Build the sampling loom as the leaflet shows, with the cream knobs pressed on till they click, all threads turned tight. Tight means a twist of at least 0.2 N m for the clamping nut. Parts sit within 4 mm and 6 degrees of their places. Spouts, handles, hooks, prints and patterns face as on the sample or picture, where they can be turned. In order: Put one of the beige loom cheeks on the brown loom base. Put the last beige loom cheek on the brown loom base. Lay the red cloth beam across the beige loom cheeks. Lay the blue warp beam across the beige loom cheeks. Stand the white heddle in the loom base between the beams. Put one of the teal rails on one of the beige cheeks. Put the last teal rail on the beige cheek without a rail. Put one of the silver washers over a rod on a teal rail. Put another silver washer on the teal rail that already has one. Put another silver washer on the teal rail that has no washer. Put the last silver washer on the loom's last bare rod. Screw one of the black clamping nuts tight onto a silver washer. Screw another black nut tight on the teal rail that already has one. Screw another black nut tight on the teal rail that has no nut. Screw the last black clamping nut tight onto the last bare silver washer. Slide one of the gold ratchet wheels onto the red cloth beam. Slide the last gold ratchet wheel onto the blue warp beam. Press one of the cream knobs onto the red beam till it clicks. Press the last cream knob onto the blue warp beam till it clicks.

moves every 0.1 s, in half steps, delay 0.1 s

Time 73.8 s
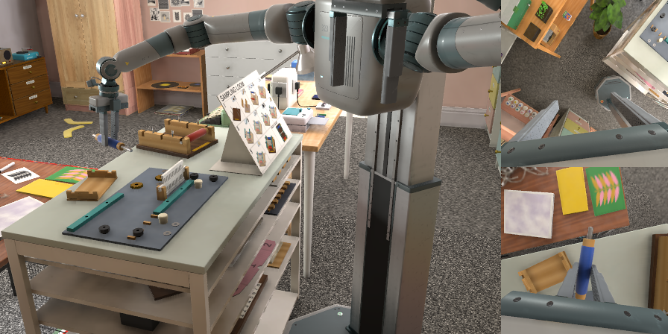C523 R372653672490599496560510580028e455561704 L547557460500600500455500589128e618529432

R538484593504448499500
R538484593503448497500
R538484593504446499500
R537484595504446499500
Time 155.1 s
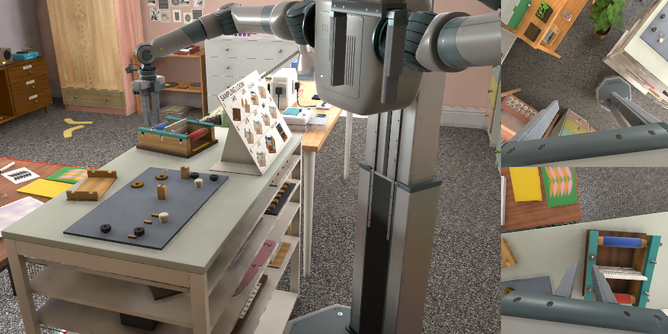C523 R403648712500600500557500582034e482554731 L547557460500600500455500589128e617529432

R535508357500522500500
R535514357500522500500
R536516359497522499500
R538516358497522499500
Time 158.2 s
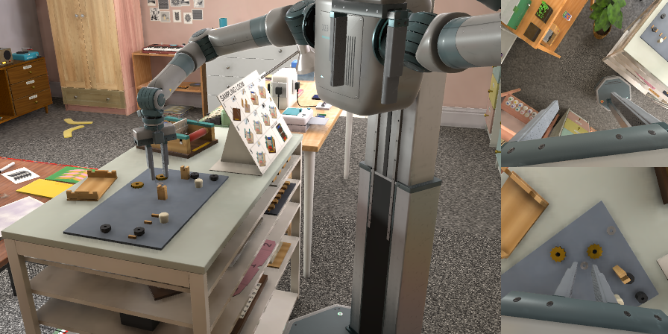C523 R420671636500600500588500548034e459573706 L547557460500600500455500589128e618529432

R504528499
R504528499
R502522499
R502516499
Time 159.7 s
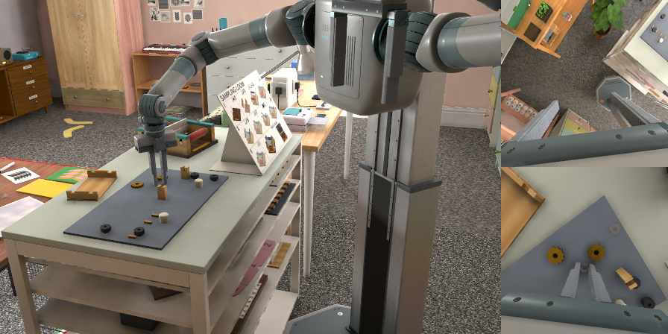C523 R420676635500600500588500547021e459576704 L547557460500600500455500589128e618529432

R505424520500492500500
R508404542500486500500
R517406574500482500500
R522418605500480500500
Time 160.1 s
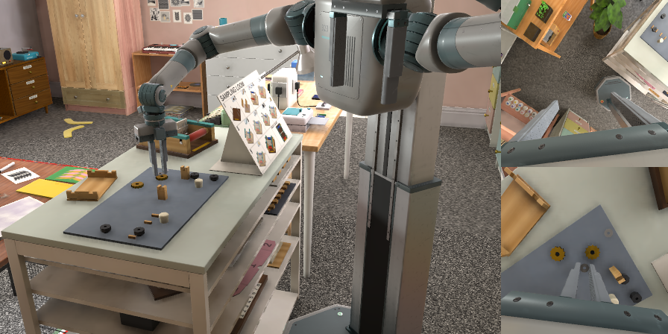C523 R421666638500600500586500551021e460571708 L547557460500600500455500589128e618529432

R527440626500480500500
R530456640499482498500
R531468646499482498500
R530472648500482500500
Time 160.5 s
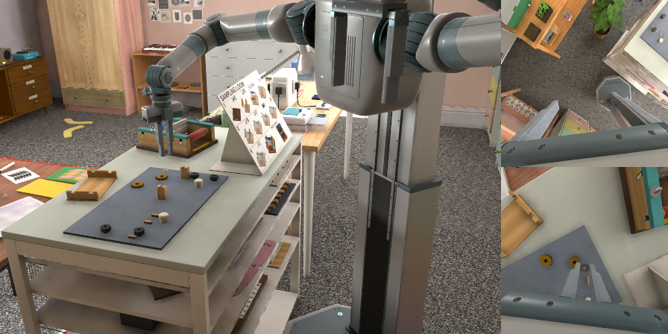C523 R425657657500600500580500560021e470562721 L547557460500600500455500589128e618529432

R530472648500482500500
R530472648500482500500
R530472648500482500500
R530474648502482499500
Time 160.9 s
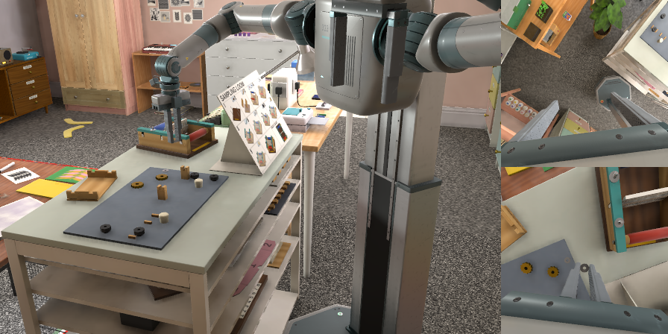C523 R429653679500600500574500567021e484553733 L547557460500600500455500589128e617529432

R530474646502482499500
R532474648502482499500
R530474648500482500500e579458534
R532474648500482500500
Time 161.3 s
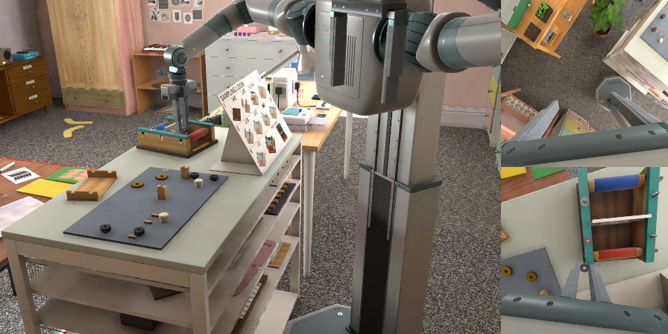C523 R433649702501600500567500574021e497545740 L547557460500600500455500589128e617529432

R532474648501484502500
R532476648501484502500
R532480648501484502500
R529488644500482500500
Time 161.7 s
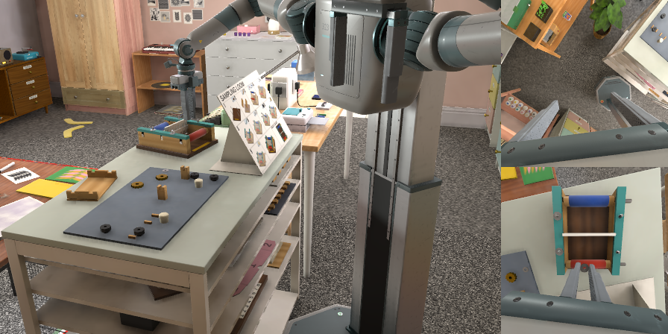C523 R438646724500600500561500580021e509539744 L547557460500600500455500589128e618529432

R527506628502482499500
R521526605502482499500
R515536569503484501500
R509538537
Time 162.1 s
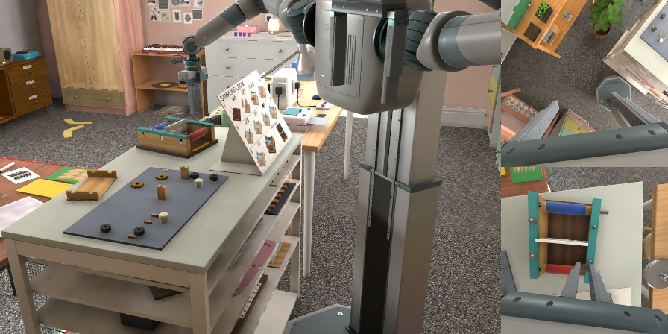C523 R441647743500600500553500585021e514536745 L547557460500600500455500589128e617529432

R505530515501494502500
R504520505
R503510501500498500500
Re498512501
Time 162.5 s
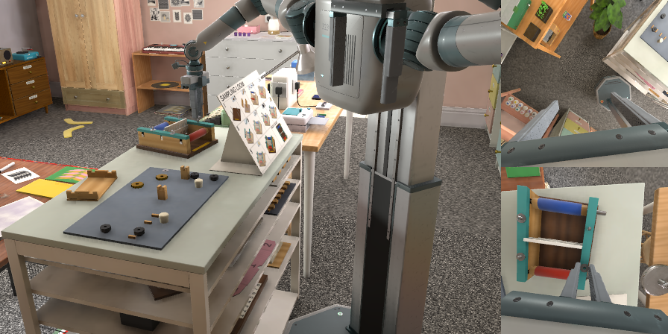C523 R442652746500600500550500587021e513537745 L547557460500600500455500589128e617529432

hold
hold
hold
hold
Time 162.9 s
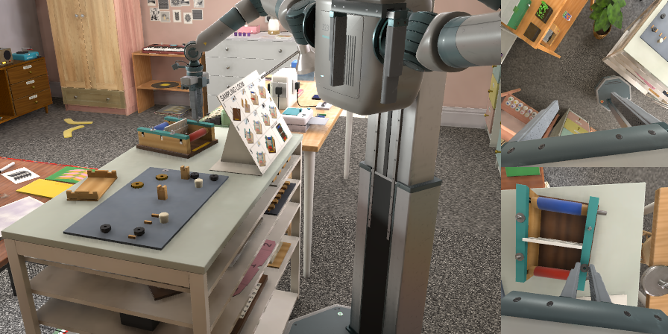C523 R442652746500600500549500587021e513538745 L547557460500600500455500589128e617529432

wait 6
R504500499
R503504497
R503508497
R501512497
R502512499
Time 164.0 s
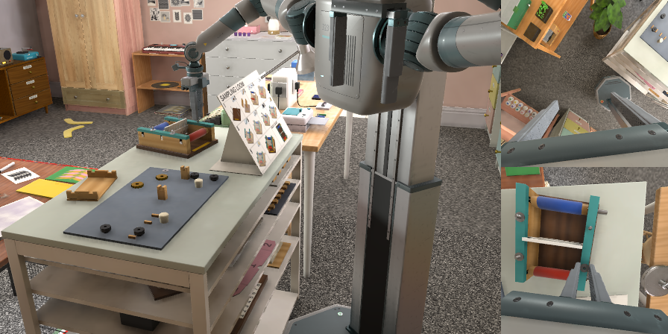C523 R442653746500600500549500587021e513538745 L547557460500600500455500589128e617529432

R502512499
R502512499
R502512499
hold
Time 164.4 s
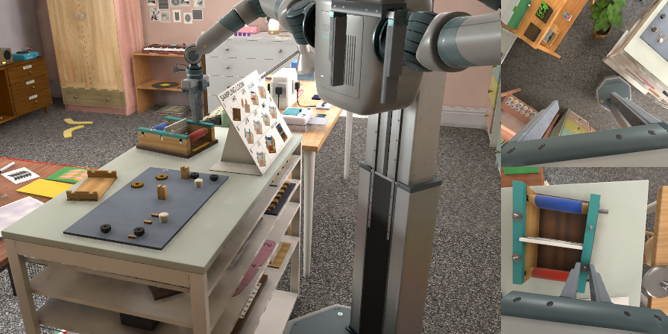C523 R442655746500600500549500587021e512539745 L547557460500600500455500589128e617529432

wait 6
R504498499
hold
hold
hold
R502498499500500500513
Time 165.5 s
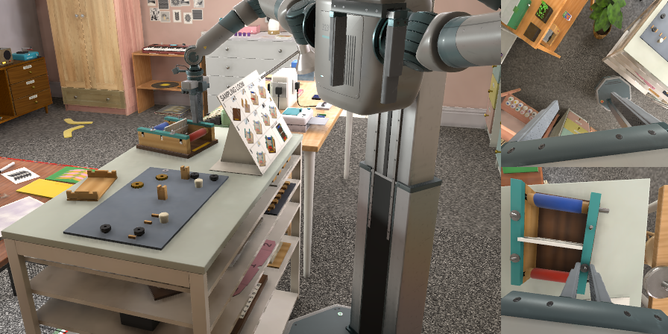C523 R442657746500600500549500587021e511539745 L547557460500600500455500589128e617529432

hold
hold
hold
hold
hold
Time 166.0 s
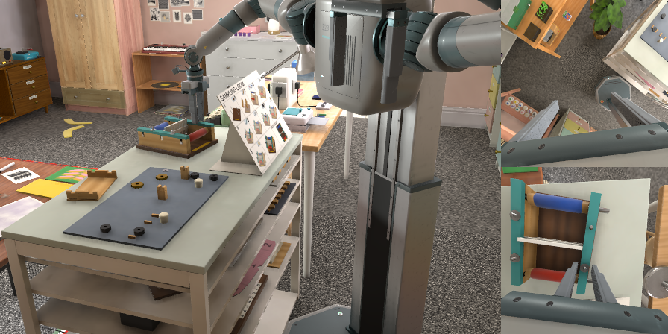C523 R442657746500600500549500587034e511539745 L547557460500600500455500589128e617529432

R502474499
R502454493
R493442462500502500500
R484446423
R473466386500502500500
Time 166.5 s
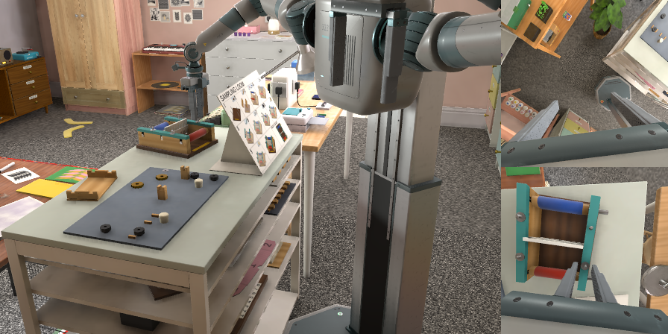C523 R442652745500600500549500587034e513538745 L547557460500600500455500589128e617529432

R466486366
R462502354
R463512350
R463516350498502501500
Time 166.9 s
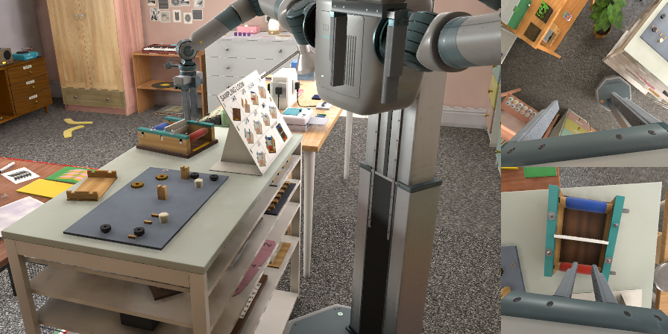C523 R437648727500600501550499587034e509539744 L547557460500600500455500589128e617529432

R463518350
R463518350
R463518350500502500500
R463518350500502500500
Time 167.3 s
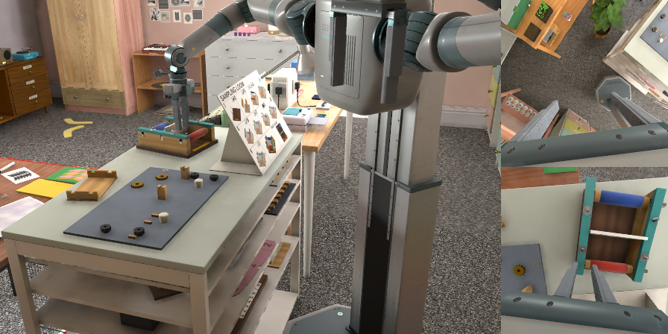C523 R431651704500600500551500586034e497545740 L547557460500600500455500589128e617529432

R462520348
R463528352498502501500
R464540360
R472560383500502500500e415554432
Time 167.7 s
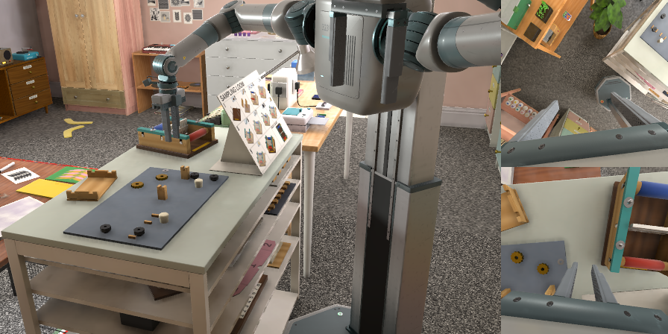C523 R425654681500600500552500586034e484553732 L547557460500600500455500589128e617529432

R479574410e430552438
R487570443501502502500
R494558470
R499540490
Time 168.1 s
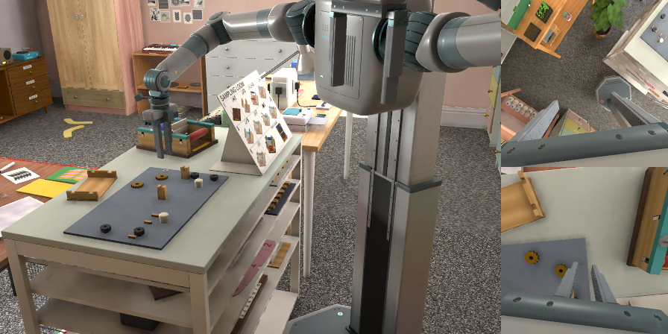C523 R420664665501600500552499585034e472562723 L547557460500600500455500589128e617529432

R501526497
hold
hold
hold
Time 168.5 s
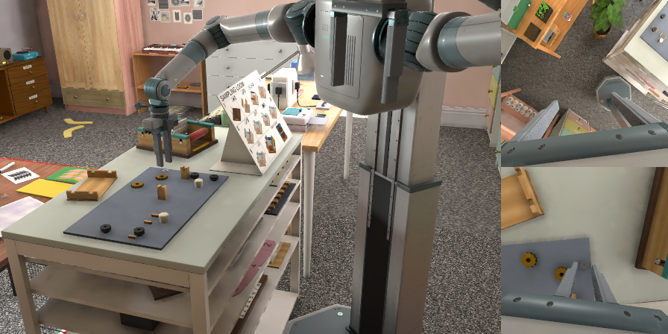C523 R420670664500600500553500585034e471564721 L547557460500600500455500589128e618529432

hold
R503498501
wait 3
R503510501
R504522501
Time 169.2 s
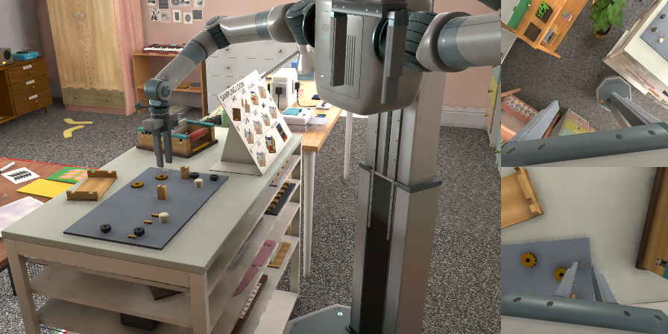C523 R420670664500600500553500585034e471564721 L547557460500600500455500589128e618529432

R504530501
R504528499
R504522499
R503516501
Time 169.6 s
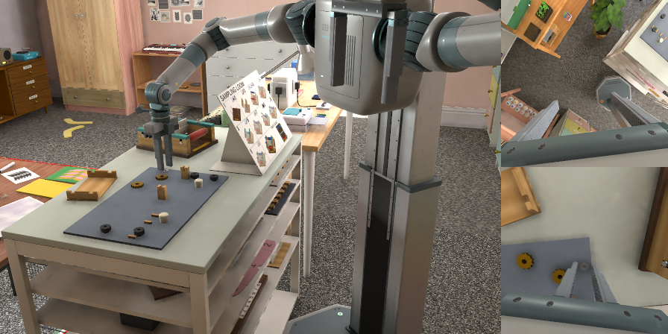C523 R420674664500600500553500585034e470566720 L547557460500600500455500589128e618529432

R503510501
hold
hold
R502500499500500500466
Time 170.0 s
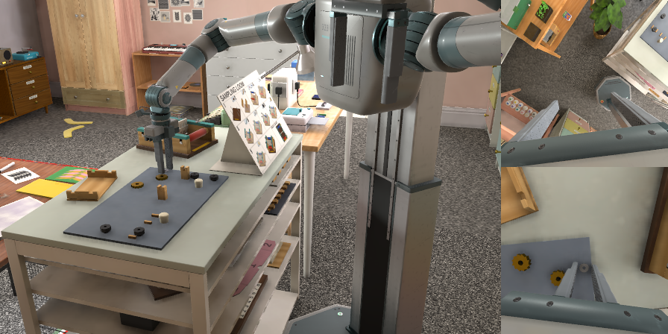C523 R421676664500600500553500585034e470567719 L547557460500600500455500589128e618529432

hold
hold
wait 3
R502476499
R503450501
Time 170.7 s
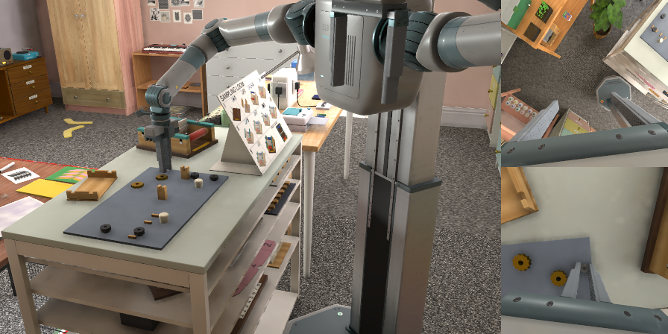C523 R421676664500600500553500585019e470567719 L547557460500600500455500589128e618529432

R500412513
R502386531
R503382564500498500500
R504394596
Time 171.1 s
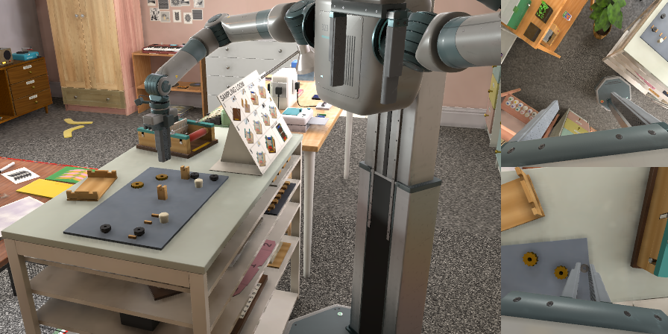C523 R420664666500600500553500585019e472563723 L547557460500600500455500589128e618529432

R503420624
R503442643
R502462652500498500500
R502472658
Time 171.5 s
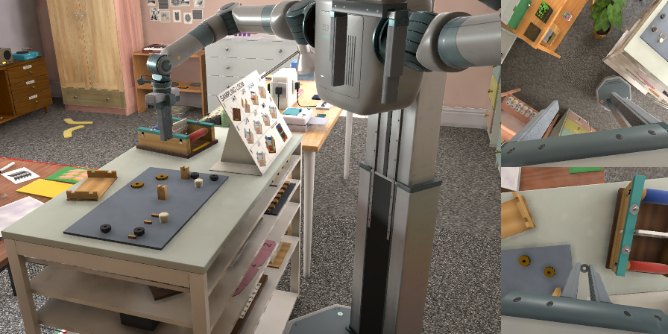C523 R421652684500600500552500585019e482554731 L547557460500600500455500589128e618529432

R503476660
R503476660
R504476659e550476527
R504476659
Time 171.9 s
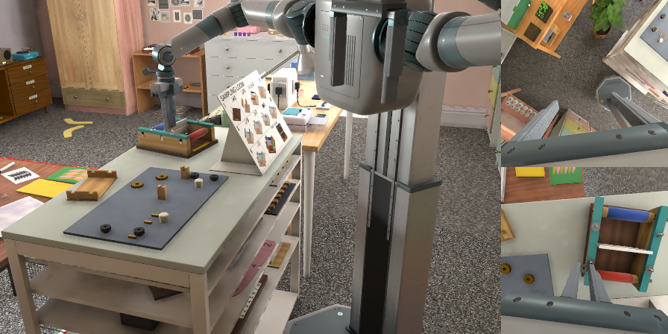C523 R420648708500600500551500586019e492547737 L547557460500600500455500589128e617529432

R503476660501498502500
R503478660
R503482660
R504488659
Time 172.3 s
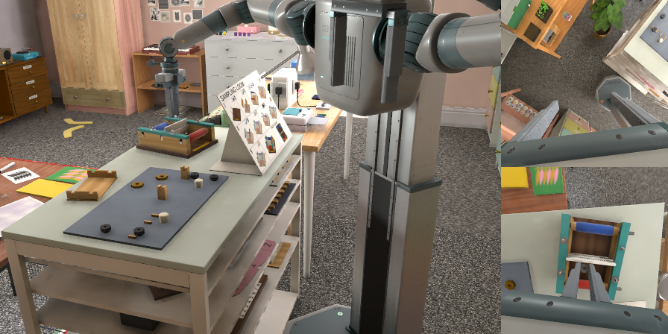C523 R421645732500600499551501586019e499544740 L547557460500600500455500589128e617529432

R504504647503498501500
R503522626
R502536586
R502540550
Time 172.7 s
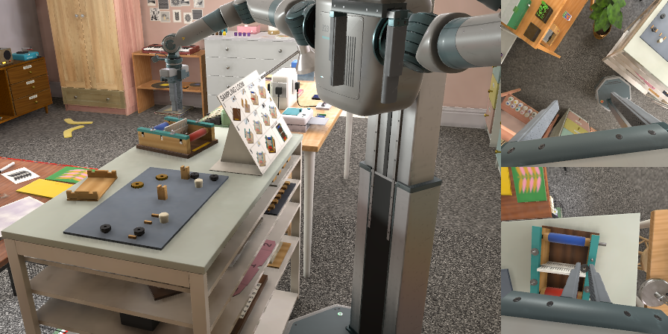C523 R421647754500600499550501587019e499545740 L547557460500600500455500589128e617529432

R501534521
R503524508500498500500
hold
R504504499500500500500
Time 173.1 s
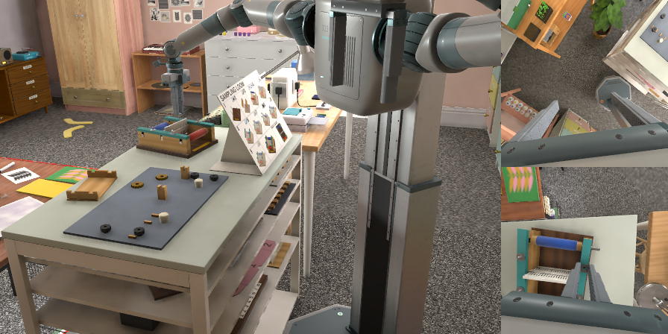C523 R421652758500600500550500587019e495547739 L547557460500600500455500589128e617529432

hold
hold
hold
hold
hold
